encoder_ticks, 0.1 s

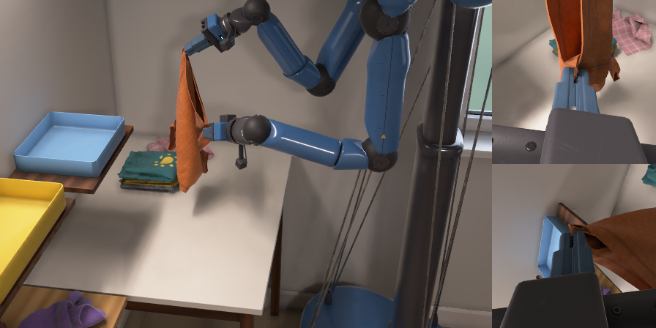R joints -34 24 121 -29 -92 85, 596 0 513, 84 -1 -53, -49 -41 -77, 2. L joints 5 -10 116 48 -61 -70, 525 110 310, 69 -59 -41, -71 -64 -28, 3. Torso joints 826. Base. Camera 163 1789 1232, 13 -85 -51, -99 -15 0
1665,2321,3426,1723,998,3010,2,2107,1939,3372,2599,1360,1255,3,826,0,0,2048

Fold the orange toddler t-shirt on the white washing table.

1669,2316,3432,1730,1002,3052,1,2124,1949,3369,2611,1327,1235,1,826,0,0,2048
